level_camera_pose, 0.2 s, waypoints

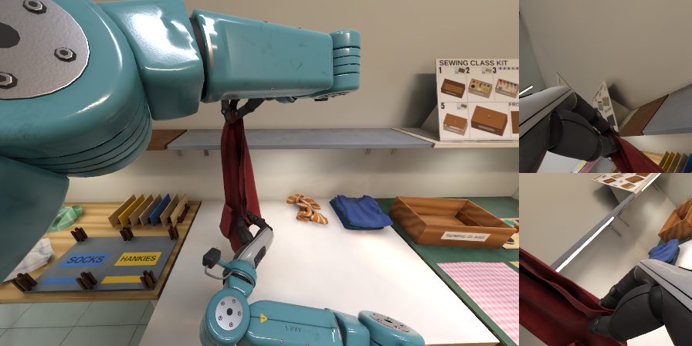R -34 312 352, -39 0 92, 92 1 39, 0, tips 15 35 125, 21 49 125, 5 51 126. L -62 65 404, -54 77 35, 64 64 -42, 0, tips 18 -44 125, 22 -53 126, 4 -44 124. Base. Head 0 28. Camera 1367, 0 46 89, 100 0 0
R491578338461500592592501539000t500500500i500500500m500500500 L485516351446577535564564458000t500500500i500500500m500500500 B500500500 E500500

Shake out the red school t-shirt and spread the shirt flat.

R495577337454500589589500546000t504536484i498478489m500487493 L485516351448577537562564455000t501469484i497523489m501508495
